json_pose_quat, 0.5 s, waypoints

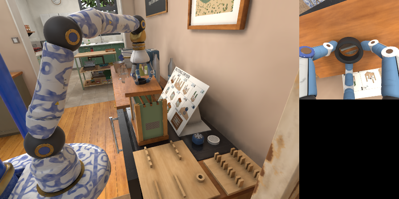R 445 249 294, -1 0 -100, 79 61 -1, 47, tips 0 -34 146, 29 17 146, -24 14 146. Base. Camera 303 -471 539, 21 87 -44, 96 -27 -6
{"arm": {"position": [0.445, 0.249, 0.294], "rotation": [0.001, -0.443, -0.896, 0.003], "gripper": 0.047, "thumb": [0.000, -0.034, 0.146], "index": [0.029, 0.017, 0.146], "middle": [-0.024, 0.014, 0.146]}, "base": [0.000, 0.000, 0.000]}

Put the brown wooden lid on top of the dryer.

{"arm": {"position": [0.455, 0.221, 0.273], "rotation": [-0.003, -0.388, -0.922, 0.002], "gripper": 0.033, "thumb": [0.000, -0.009, 0.135], "index": [-0.003, -0.002, 0.128], "middle": [0.007, -0.004, 0.126]}}
